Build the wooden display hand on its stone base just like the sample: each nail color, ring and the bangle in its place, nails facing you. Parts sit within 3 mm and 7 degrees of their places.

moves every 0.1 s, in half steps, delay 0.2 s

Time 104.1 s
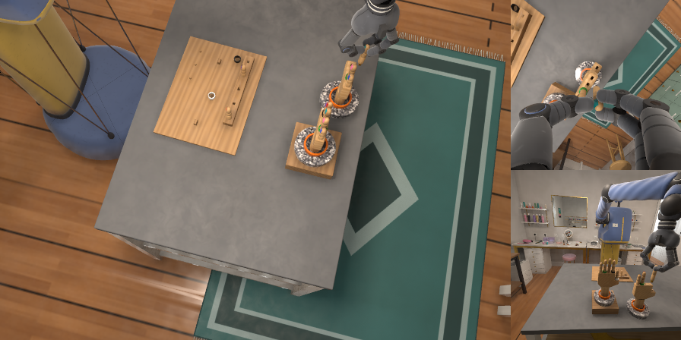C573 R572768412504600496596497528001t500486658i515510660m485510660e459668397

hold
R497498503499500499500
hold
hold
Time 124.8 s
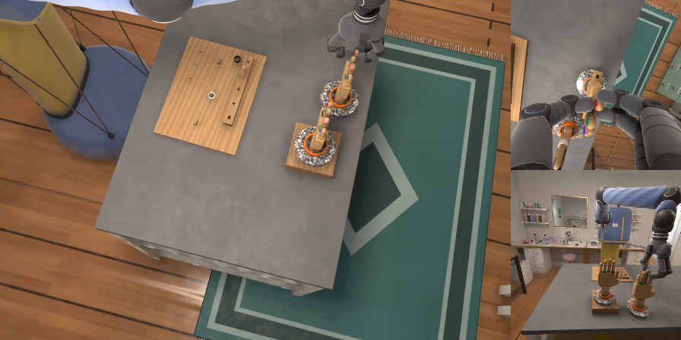C573 R567780416506600499600494499001t500486659i515510660m485509660e457672386

Rt500494501i500507500m500508500
Rt500496500i500506500m500508500
Rt500498500m500504500
hold
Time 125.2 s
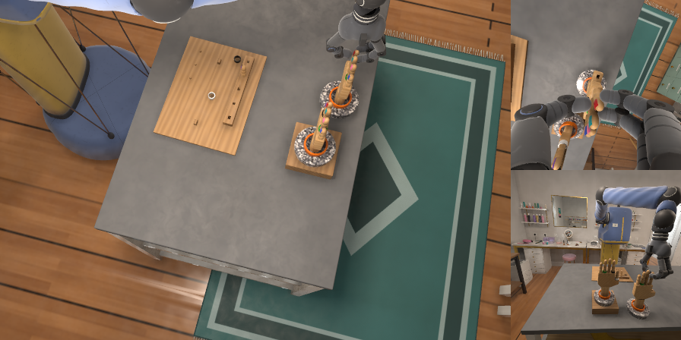C573 R567780416506600499600494499013t500480659i515516660m485516660e457673386

hold
R499488501
R499474501
R491458505500496500500t500496500i500505500m500505500
R481442509500492500500e491466502
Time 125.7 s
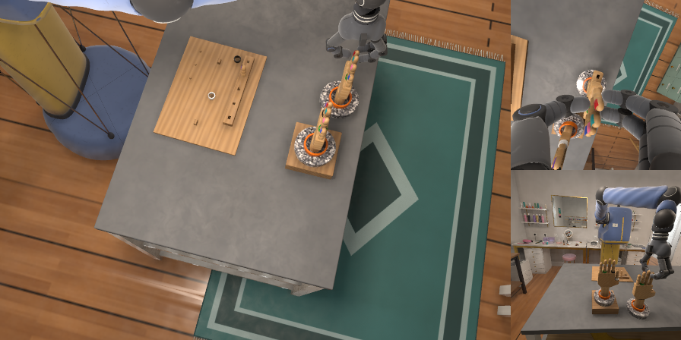C573 R568779415506600499600494499017t500479659i515519660m485519660e457672386

R457452515499480501500
R424482527497460503500t500498500
R400514533497448503500
R391532535498446504500e468484442
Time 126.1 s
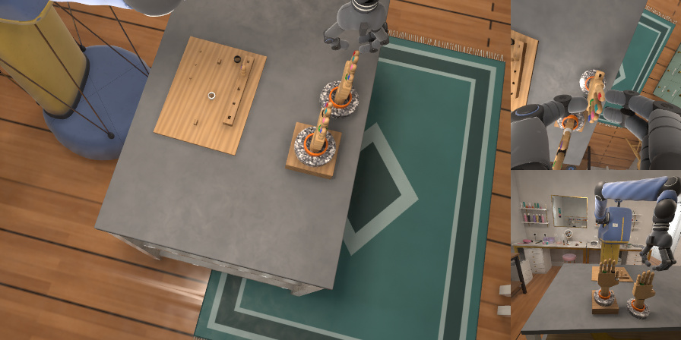C573 R563769417506600499600494507025t500476659i515523660m485523660e454664383

R389544536498446504500e475488455
R391550538497446506500
R394554538500448506500
R395556537500450506500e487512468
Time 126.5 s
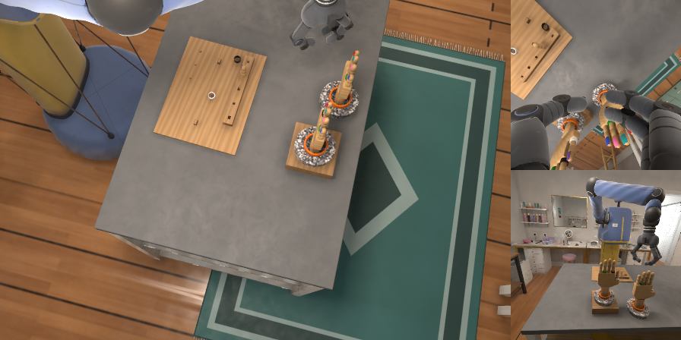C573 R540775424506600499589496546026t500475659i515524660m485524660e445658369

R395560534498450504500e491512476
R398564534498450504500e494516479
R401568534500450506500e499522484
R402570533501452504500e505530490
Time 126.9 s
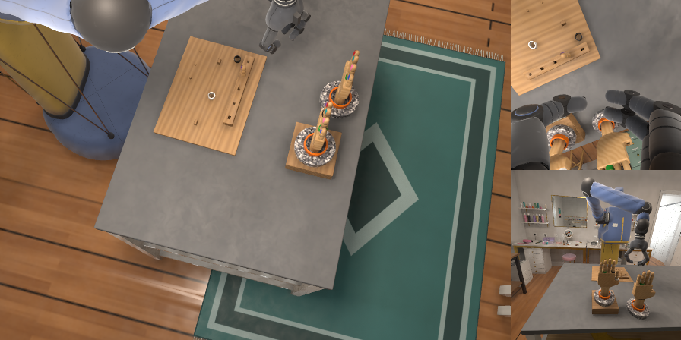C573 R517788431504600499565499576026t500475659i515524660m485524660e442659361

R410572532501456504500e507534490
R418572526500458503500e511536498
R434566523500464503500e511536498
R451558518500474503500e513536502
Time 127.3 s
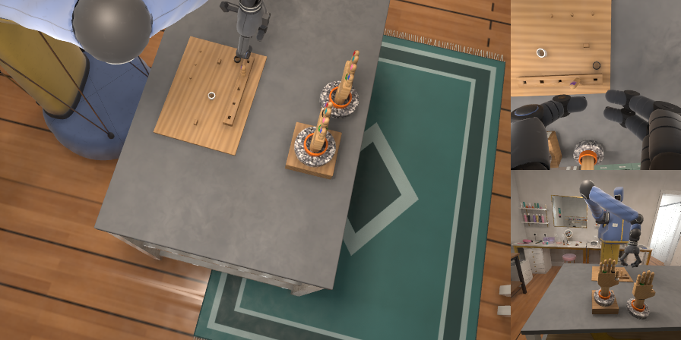C573 R496804438501600499533500594026t500475659i515524660m485524660e442663359

R470546511501484501500e511532503
R484530506
R493516504
R497504503500500500500
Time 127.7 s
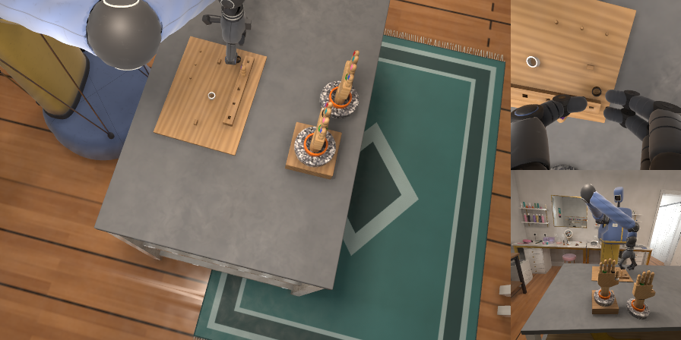C573 R486816441500600499513501599026t500475659i515524660m485524660e445670360

R499498501
hold
R499498501
hold
hold
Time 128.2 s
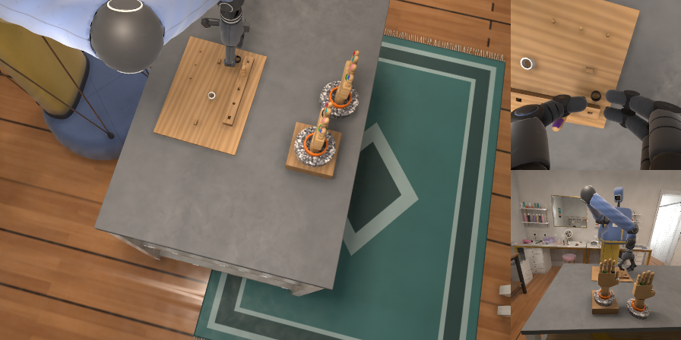C573 R484820442500600500511500599026t500475659i515524660m485524660e445672360

R500498503
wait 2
R499498501
hold
R499500501
R500508503
R501520504
R501532504
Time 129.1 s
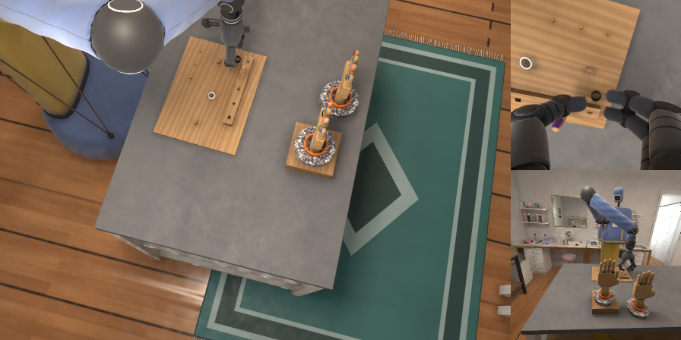C573 R485820442500600500511500599026t500475659i515524660m485524660e445672360

R500538503
R499534501e510524507
R499524501e506516503
R500514503
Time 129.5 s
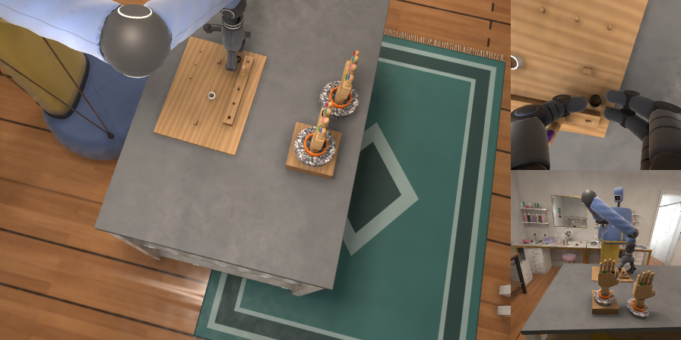C573 R485828442500600500511500599026t500475659i515524660m485524660e447677361

R499512501
R499506501
hold
hold
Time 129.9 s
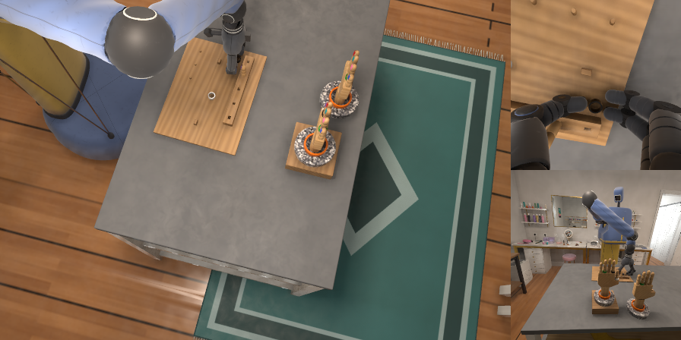C573 R485832442500600500511500599026t500475659i515524660m485524660e448680362

hold
R499500501
Rt500506500i500495500m500495500
hold
Ri500495500m500495500
Rt500503500i500495500m500495500
Rt500497500i500495500m500501500
